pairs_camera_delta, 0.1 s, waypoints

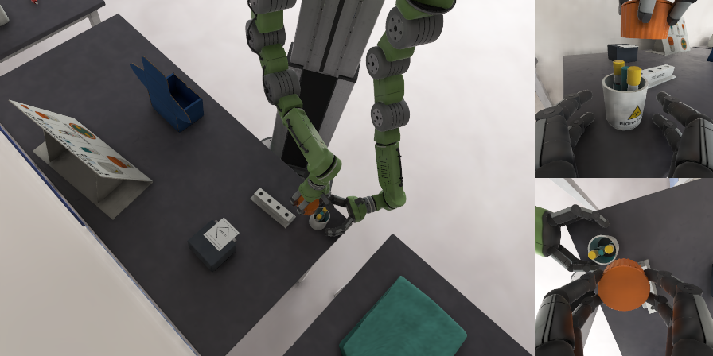R 135 80 1355, -9 46 89, -85 44 -31, 53, tips 19 -34 146, 18 35 146, -18 34 146, -18 -34 146. L 202 143 1460, -96 29 1, -26 -87 42, 89, tips 18 53 146, 18 -52 147, -18 -52 147, -18 52 147. Base. Camera 1372, 9 -45 -89

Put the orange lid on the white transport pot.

R: position x=+0 y=+0 z=+0 rotation rx=+0.0 ry=+0.4 rz=+0.3 grip=-15 thumb thumb_x=-1 thumb_y=+38 thumb_z=-14 index index_x=+2 index_y=-53 index_z=-26 middle middle_x=+2 middle_y=-52 middle_z=-26 ring ring_x=+2 ring_y=+52 ring_z=-26 | L: position x=-7 y=+2 z=+0 rotation rx=+0.0 ry=+0.1 rz=-0.5 grip=+1 thumb thumb_x=+0 thumb_y=+1 thumb_z=+0 index index_x=+0 index_y=+0 index_z=+0 middle middle_x=+0 middle_y=+0 middle_z=+0 ring ring_x=+0 ring_y=+0 ring_z=+0 | base forward=+0 left=+0 turn_left=+0.0
